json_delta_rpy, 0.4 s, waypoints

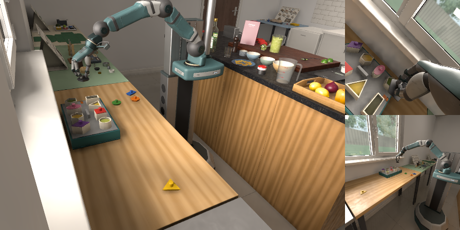R 145 -706 204, 2 0 -100, 8 -100 1, 8, tips 15 35 125, 25 57 126, 7 58 125. Base. Camera 1355 -898 643, -76 44 -48, 48 88 5

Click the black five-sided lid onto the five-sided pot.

{"arm": {"position": {"x": 3.0, "y": -55.8, "z": -61.0}, "rotation": {"roll": -1.1, "pitch": -1.0, "yaw": -1.4}, "grip": 0.00, "thumb": {"thumb_x": 0.8, "thumb_y": 9.0, "thumb_z": -2.9}, "index": {"index_x": -1.2, "index_y": -4.9, "index_z": -1.5}, "middle": {"middle_x": -0.2, "middle_y": -2.8, "middle_z": -1.1}}}
